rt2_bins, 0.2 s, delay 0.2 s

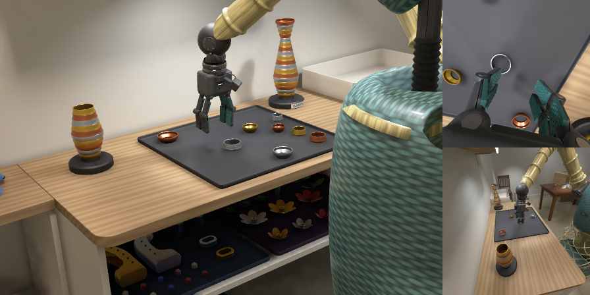R 758 -93 89, 9 -1 -100, 8 100 0, 66. Camera -550 918 669, 73 -57 -37, -63 -77 -5

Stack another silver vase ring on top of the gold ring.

0 125 120 119 128 128 128 105
